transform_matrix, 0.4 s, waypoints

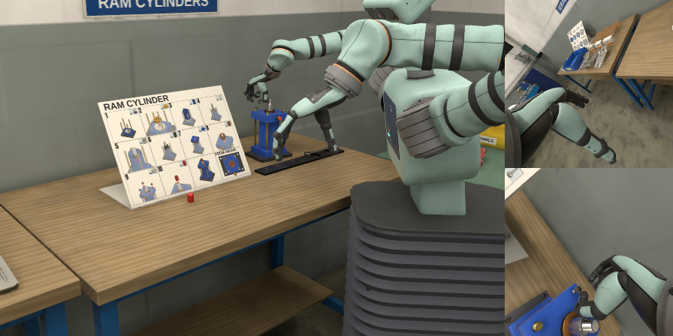R 485 -491 184, 0 0 -100, 84 -55 0, 12, tips 14 22 91, 14 57 91, 6 37 62. L 328 436 308, 0 0 -100, -94 -35 0, 81, tips 13 10 103, 18 -89 104, 3 -90 105. Base. Camera 346 1295 576, 8 -94 -33, -100 -9 1
right matrix: 0.545 0.838 -0.004 0.485 0.838 -0.545 -0.001 -0.491 -0.003 -0.003 -1.000 0.184; gripper: 0.012; thumb: 0.014 0.022 0.091; index: 0.014 0.057 0.091; middle: 0.006 0.037 0.062
left matrix: 0.347 -0.938 0.002 0.328 -0.938 -0.347 0.002 0.436 -0.001 -0.002 -1.000 0.308; gripper: 0.081; thumb: 0.013 0.010 0.103; index: 0.018 -0.089 0.104; middle: 0.003 -0.090 0.105
base: 0.000 0.000 0.000

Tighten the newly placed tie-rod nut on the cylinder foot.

right matrix: 0.547 0.837 -0.004 0.486 0.837 -0.547 0.000 -0.491 -0.002 -0.003 -1.000 0.158; gripper: 0.013; index: 0.015 0.057 0.091; middle: 0.006 0.037 0.063
left matrix: 0.347 -0.938 0.001 0.328 -0.938 -0.347 0.001 0.436 -0.001 -0.001 -1.000 0.308
